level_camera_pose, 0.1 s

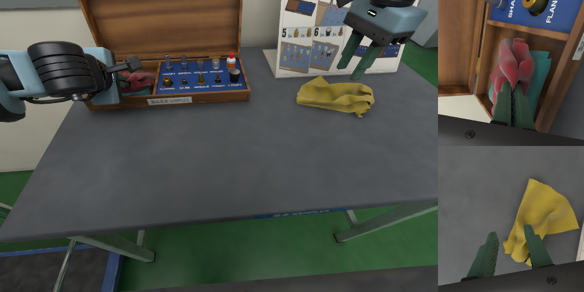R 291 223 383, 1 100 0, -24 1 97, 36. L -258 291 435, -6 62 79, 5 79 -61, 3. Base. Head -4 53. Camera 354, 0 80 60, 100 0 0
R573556346501600500476501597036 L436573359494562579505579439003 B500500500 E500500

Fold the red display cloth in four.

L436573359494562579505579439022
